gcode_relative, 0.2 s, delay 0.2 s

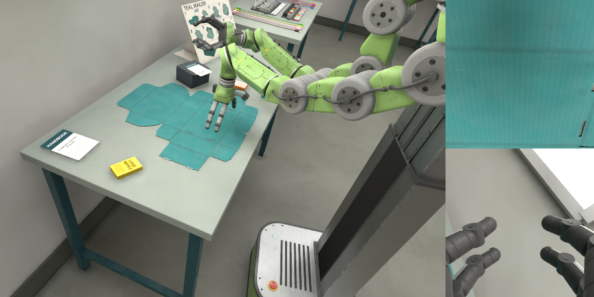R 651 -293 1121, 87 47 11, 16 -50 85, 44, tips 18 -30 147, 18 30 147, -18 30 147, -18 -29 147. L 511 -191 845, 0 0 -100, 21 98 0, 126, tips 18 94 132, 18 -94 134, -18 -94 134, -18 94 134. Base. Camera 431 765 1506, 4 -76 -65, -98 -17 13

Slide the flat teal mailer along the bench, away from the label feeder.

T1 G91 G1 X-34.9 Y-11.1 Z-46.6 A-15.0 B2.2 C6.7 S44.1
